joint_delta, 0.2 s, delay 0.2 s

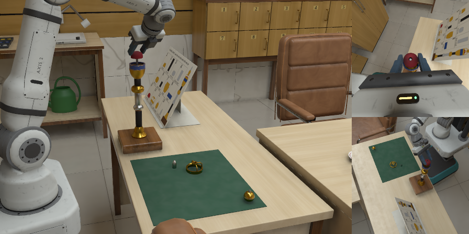R joints -18 13 96 48 72 82, 494 306 369, -13 70 -71, 98 18 0, 40. Torso joints 381. Camera 20 -939 651, 42 83 -37, 89 -45 1

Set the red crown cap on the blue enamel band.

R500511531511472467517
